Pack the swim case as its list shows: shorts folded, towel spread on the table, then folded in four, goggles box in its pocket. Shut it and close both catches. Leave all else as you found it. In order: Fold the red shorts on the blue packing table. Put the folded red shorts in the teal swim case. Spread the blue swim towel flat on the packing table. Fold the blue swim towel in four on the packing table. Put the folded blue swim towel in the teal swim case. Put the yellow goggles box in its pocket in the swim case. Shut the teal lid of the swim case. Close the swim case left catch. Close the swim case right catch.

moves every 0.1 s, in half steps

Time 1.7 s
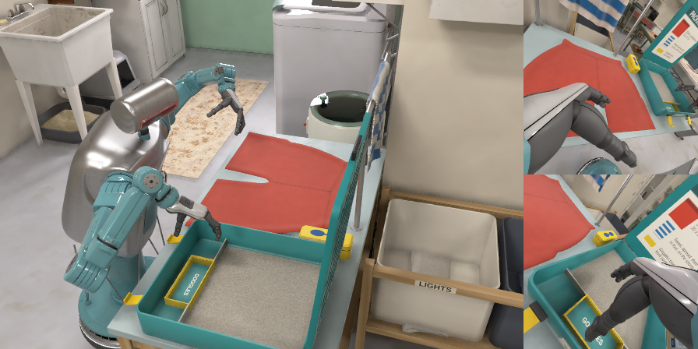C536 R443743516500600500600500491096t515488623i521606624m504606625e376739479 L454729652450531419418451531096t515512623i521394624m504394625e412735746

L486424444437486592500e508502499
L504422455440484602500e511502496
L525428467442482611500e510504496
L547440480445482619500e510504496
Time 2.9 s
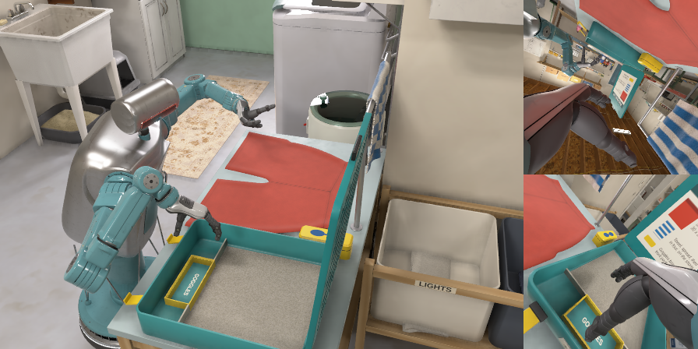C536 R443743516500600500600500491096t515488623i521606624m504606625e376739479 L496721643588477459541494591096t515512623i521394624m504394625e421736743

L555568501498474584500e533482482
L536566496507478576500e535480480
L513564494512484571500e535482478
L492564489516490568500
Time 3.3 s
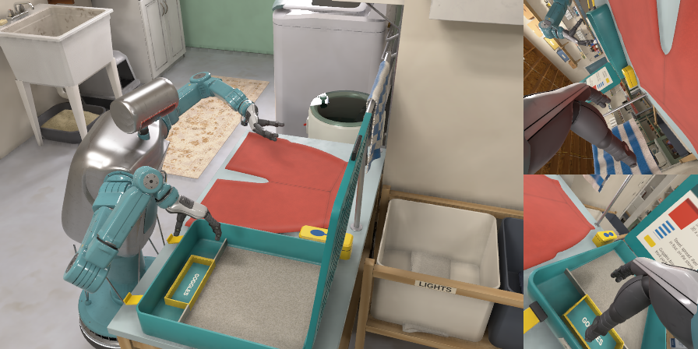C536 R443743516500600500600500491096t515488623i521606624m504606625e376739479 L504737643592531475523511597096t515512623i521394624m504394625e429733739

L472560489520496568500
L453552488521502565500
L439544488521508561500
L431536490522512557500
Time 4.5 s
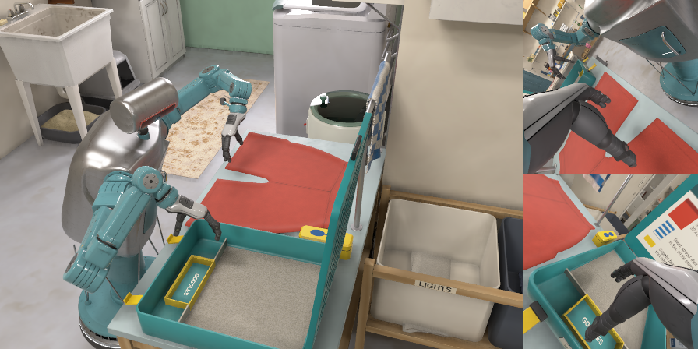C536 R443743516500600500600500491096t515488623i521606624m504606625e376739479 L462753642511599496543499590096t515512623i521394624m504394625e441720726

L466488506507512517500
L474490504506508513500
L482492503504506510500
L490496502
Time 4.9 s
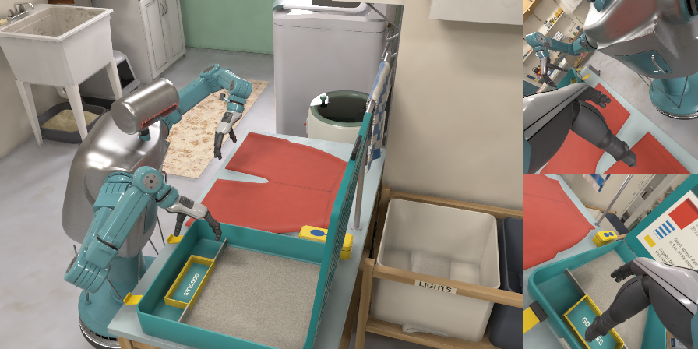C536 R443743516500600500600500491096t515488623i521606624m504606625e376739479 L456751643501600500550500587096t515512623i521394624m504394625e442719725

L496500501500502502500
hold
hold
hold
hold
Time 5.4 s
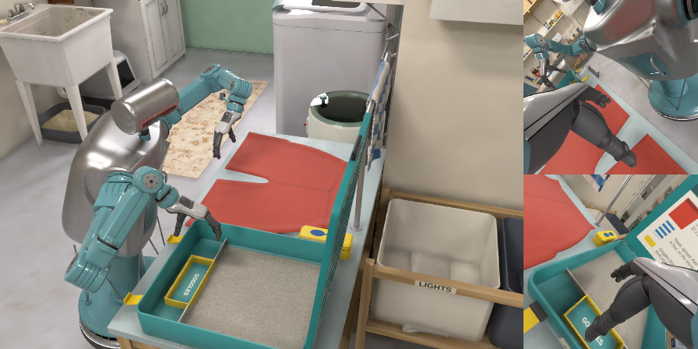C536 R443743516500600500600500491096t515488623i521606624m504606625e376739479 L455751643500600500550500586096t515512623i521394624m504394625e442719725

R501502504504500501500
R502506510509498503500
R500508514513498506500
R499510520517496507500
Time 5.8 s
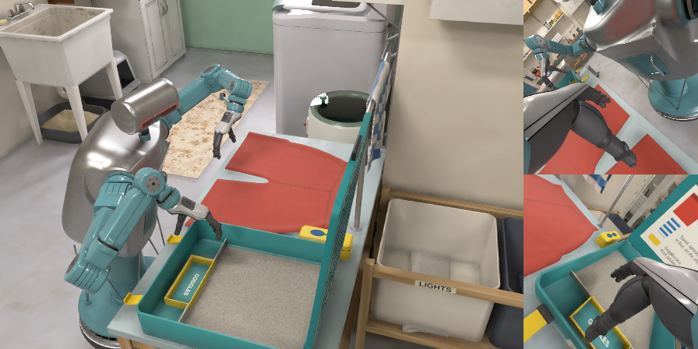C536 R443744519497600507600504492096t515488623i521606624m504606625e376739479 L455751643500600500550500586096t515512623i521394624m504394625e442719725

R500512526522496510500
R502512532526496512500
R501510538533494513500
R502508544539494514500e511518502
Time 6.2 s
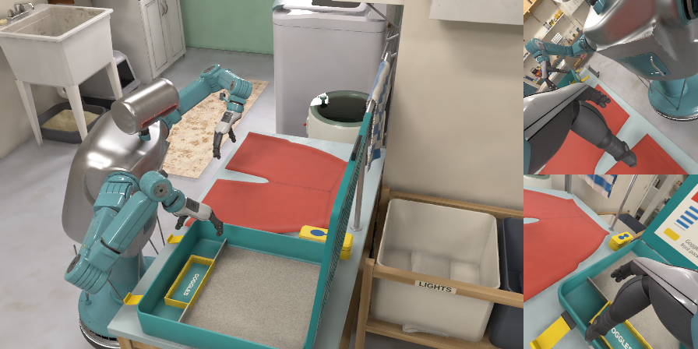C536 R442746527487595528599514498096t515488623i521606624m504606625e377740479 L455751643500600500550500586096t515512623i521394624m504394625e442719725

R503506550544494517500e518522501
R504498556550494518500
R505488562558494518500e513520502
R508476568567494521500e519528503
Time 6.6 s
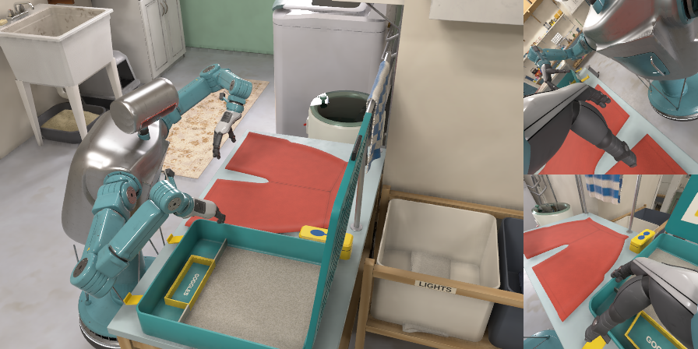C536 R443744541474575560596525510096t515488623i521606624m504606625e380744479 L455751643500600500550500586096t515512623i521394624m504394625e442719725

R514458571575494522500e525532504 L502500500
R522440567583496522500e527536505
R533424561590498525500e536540508
R543410551593500531500e547540512
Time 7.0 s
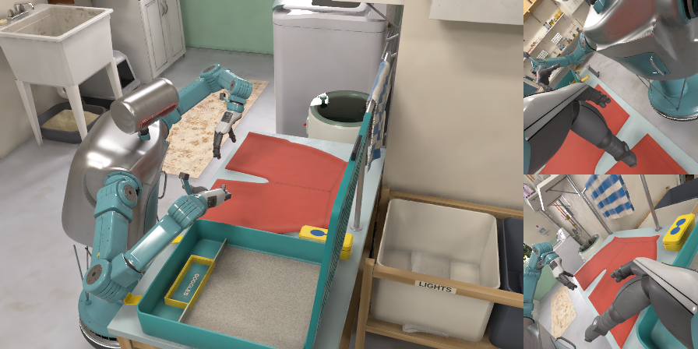C536 R447728556462522590590530531096t515488623i521606624m504606625e386750480 L456751643500600500550500586096t515512623i521394624m504394625e442719725

R557402537596500536500e551538515
R574402520597502544500e554534517
R592412506593502555500e558528520
R616434500590502564500e565526525
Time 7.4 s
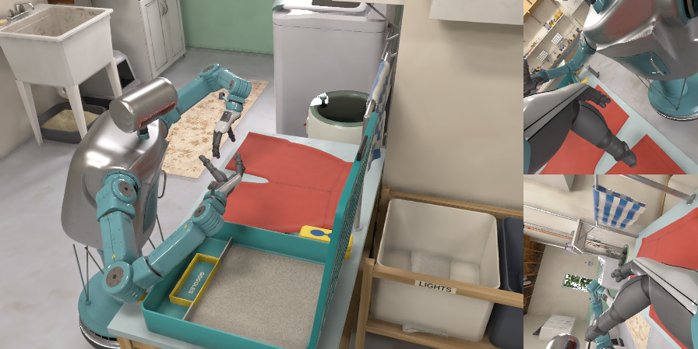C536 R460708560465462586583531547096t515488623i521606624m504606625e397757484 L455751644500600500550500586096t515512623i521394624m504394625e442719725

R505504493500500500500
hold
hold
hold
R505504495
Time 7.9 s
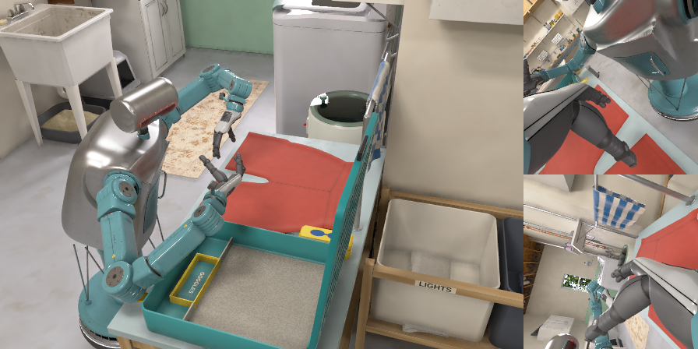C536 R460708559466462586583531547096t515488623i521606624m504606625e396757484 L455751644500600499550500586096t515512623i521394624m504394625e442719725

R505504493500500500500
Re498494498
hold
Re495488497
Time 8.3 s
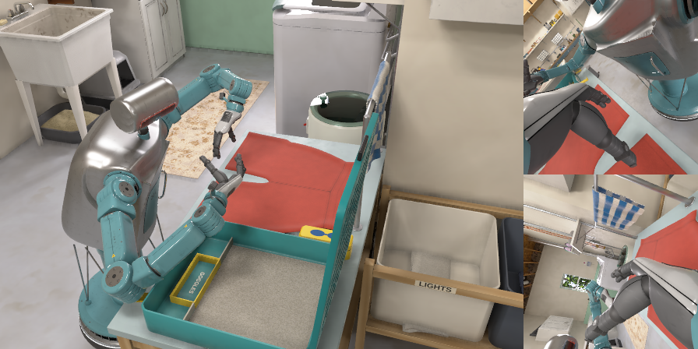C536 R460709559466462586583531546096t515488623i521606624m504606625e396756483 L455751644500600500550500586096t515512623i521394624m504394625e442719725

hold
hold
hold
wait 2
Re495488497
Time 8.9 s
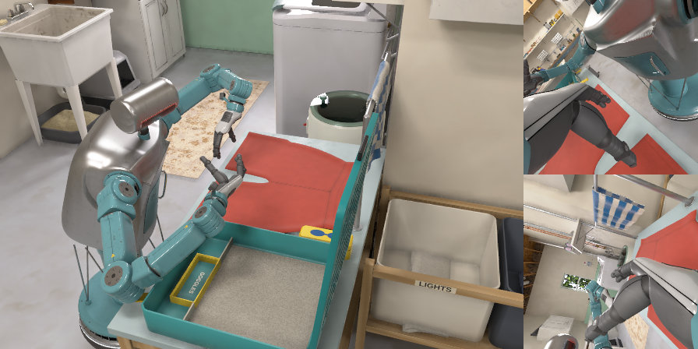C536 R460709559466462586583531547096t515488623i521606624m504606625e396754483 L455750643500600500550500586096t515512623i521394624m504394625e442719725

Re488470492
Re484460489
Re484464491
Re489466494
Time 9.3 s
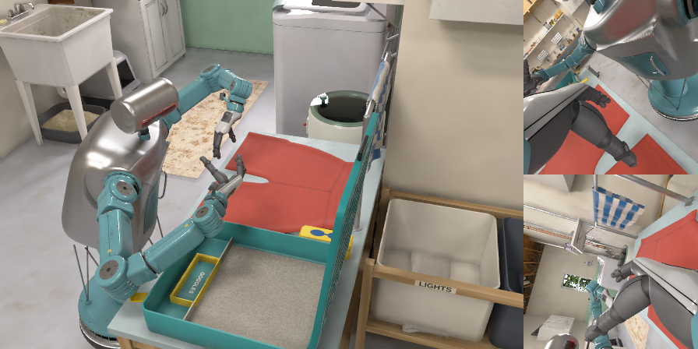C536 R460709559466462586583531547096t515488623i521606624m504606625e393748481 L456751643500600500550500586096t515512623i521394624m504394625e442719725

Re491468495
Re493472497
Re493478497
Re496478499
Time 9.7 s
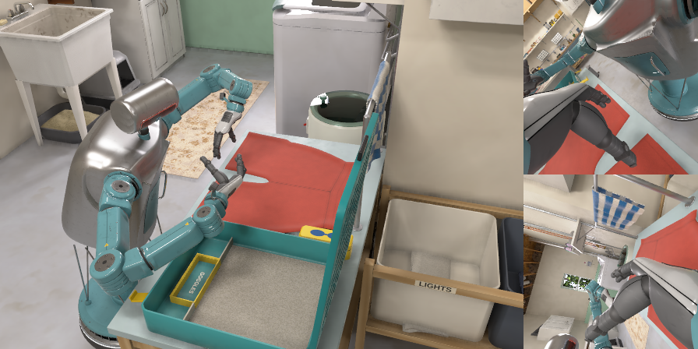C536 R461709559466462586583531547096t515488623i521606624m504606625e391742480 L456751643500600500550500586096t515512623i521394624m504394625e442719725

hold
Re496480499
hold
Re493478497
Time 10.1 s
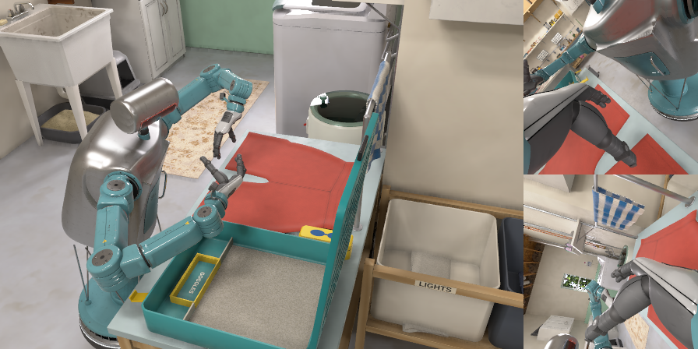C536 R460709559466462586583531547096t515488623i521606624m504606625e390738480 L456751643500600500550500586096t515512623i521394624m504394625e442719725

hold
Re496486499
Re498484498
hold
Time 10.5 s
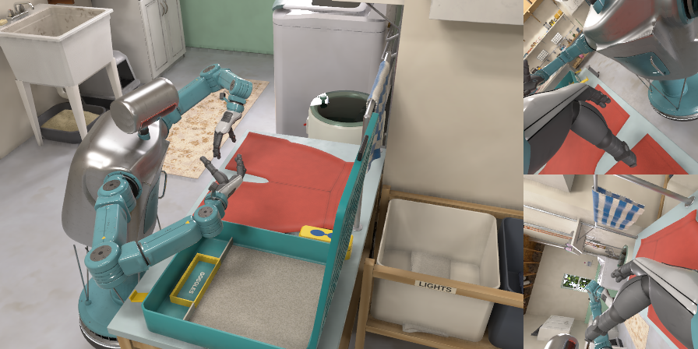C536 R460709559466462586583531547096t515488623i521606624m504606625e390735480 L455750643500600500550500586096t515512623i521394624m504394625e442719725

Re500488498
hold
hold
hold
